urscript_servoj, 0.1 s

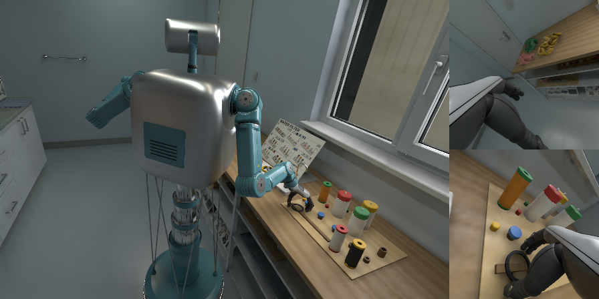R joints -27 14 23 110 -13 -74 74, 204 -513 25, 0 0 -100, 10 -99 0, 70, tips 15 4 124, 24 89 126, 7 90 125. L joints -22 47 46 125 62 -83 1, 329 482 281, 0 0 -100, -100 0 0, 96, tips 15 12 123, 21 -106 124, 4 -106 125. Torso joints 428. Base. Camera -800 -471 741, 85 31 -43, 38 -92 8
servoj([-0.4750, 0.2424, 0.4036, 1.9263, -0.2240, -1.2920, 1.2980]) # right
rq_move(69) # right
set_thumb([0.015, 0.004, 0.124]) # right
set_index([0.024, 0.089, 0.126]) # right
set_middle([0.007, 0.090, 0.125]) # right
servoj([-0.3812, 0.8247, 0.8012, 2.1737, 1.0772, -1.4538, 0.0148]) # left
rq_move(0) # left
set_thumb([0.015, 0.012, 0.123]) # left
set_index([0.021, -0.106, 0.124]) # left
set_middle([0.004, -0.106, 0.125]) # left
set_torso([0.428])
set_base([0.000, 0.000, 0.0000])

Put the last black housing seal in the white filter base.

servoj([-0.4757, 0.2424, 0.4038, 1.9272, -0.2238, -1.2919, 1.2978]) # right
rq_move(90) # right
set_thumb([0.015, 0.009, 0.124]) # right
set_index([0.024, 0.085, 0.126]) # right
set_middle([0.007, 0.085, 0.125]) # right
